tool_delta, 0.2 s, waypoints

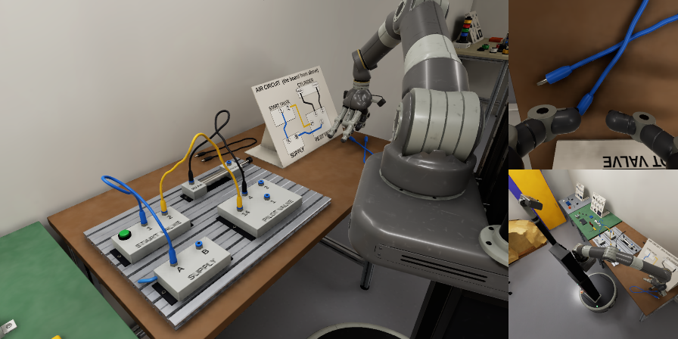R 397 540 1242, 0 100 -1, -72 0 -69, 25, tips 0 -25 158, 30 125 157, 0 23 160, -30 123 159. Base. Camera 590, 0 50 87, 100 1 0

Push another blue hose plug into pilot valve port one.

R513503523500499493501t500499501i500500500m500500500r500503498
